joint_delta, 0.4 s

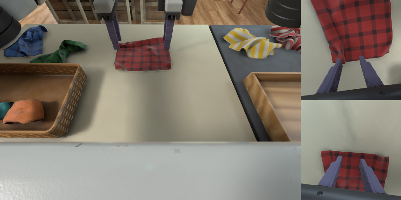R joints 105 0 -115 37 -61 88 -56, 612 -69 826, 0 0 -100, -100 1 0, 47. L joints 94 13 -83 48 87 -99 -56, 611 142 825, 0 0 -100, -100 0 0, 47. Torso joints 193. Base. Head 0 60. Camera 137 0 1145, 50 0 -87, 0 -100 0

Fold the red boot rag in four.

R494512497527495482512495 L482511499529493513516466 B500500500
